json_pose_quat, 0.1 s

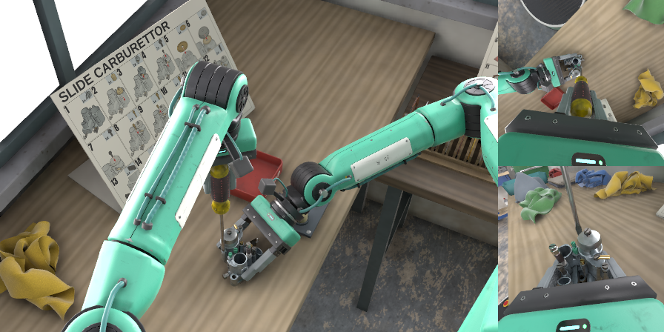R 561 -60 20, 26 85 -46, 96 -29 -1, 75. L 575 -44 258, 3 -1 -100, 62 78 1, 31. Base. Camera 139 433 1053, 40 -51 -76, -79 -61 -1
{"right": {"position": [0.561, -0.060, 0.020], "rotation": [0.311, -0.690, -0.506, -0.414], "gripper": 0.075}, "left": {"position": [0.575, -0.044, 0.258], "rotation": [0.015, 0.330, 0.944, 0.001], "gripper": 0.031}, "base": [0.000, 0.000, 0.000]}

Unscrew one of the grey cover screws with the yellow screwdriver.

{"right": {"rotation": [0.309, -0.690, -0.507, -0.415], "gripper": 0.065}, "left": {"position": [0.575, -0.046, 0.256], "rotation": [0.016, 0.329, 0.944, -0.005], "gripper": 0.000}}
